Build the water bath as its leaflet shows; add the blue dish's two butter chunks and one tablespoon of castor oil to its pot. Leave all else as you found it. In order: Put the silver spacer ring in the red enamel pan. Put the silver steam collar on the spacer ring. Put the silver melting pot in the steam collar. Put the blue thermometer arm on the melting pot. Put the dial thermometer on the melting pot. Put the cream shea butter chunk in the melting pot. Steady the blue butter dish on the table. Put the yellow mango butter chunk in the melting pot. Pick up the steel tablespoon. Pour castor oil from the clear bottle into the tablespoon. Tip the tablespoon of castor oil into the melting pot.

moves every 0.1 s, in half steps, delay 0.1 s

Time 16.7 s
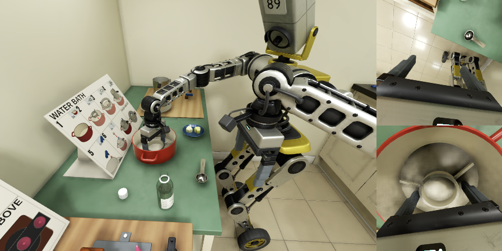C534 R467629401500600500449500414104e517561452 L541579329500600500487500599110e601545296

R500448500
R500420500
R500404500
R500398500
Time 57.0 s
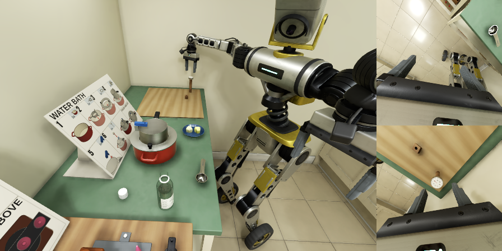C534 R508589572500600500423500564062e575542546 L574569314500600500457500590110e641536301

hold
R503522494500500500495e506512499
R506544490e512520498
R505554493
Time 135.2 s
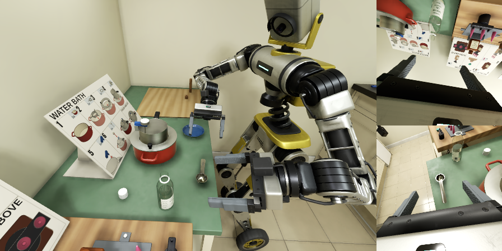C534 R521599386489557419401500514110e524577502 L517577316408531522477500403110e624598329

hold
hold
hold
hold
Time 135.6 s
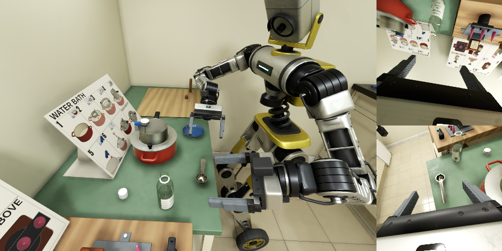C534 R521599386489557419401500514110e524577502 L517577316408531522477500403110e624598329

hold
hold
hold
hold
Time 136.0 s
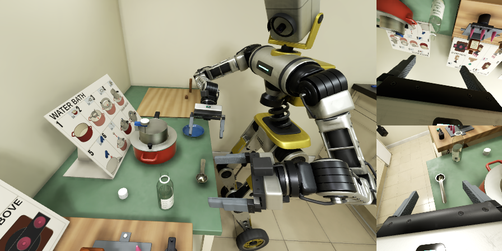C534 R521599386489557419401501514110e524577502 L517577316408531522477500403110e624598329

hold
hold
hold
hold
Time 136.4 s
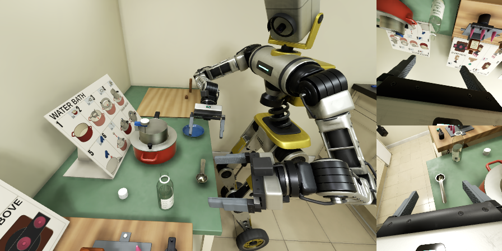C534 R521599386489557419401501514110e524577502 L517577316408531522477500403110e624598329

done
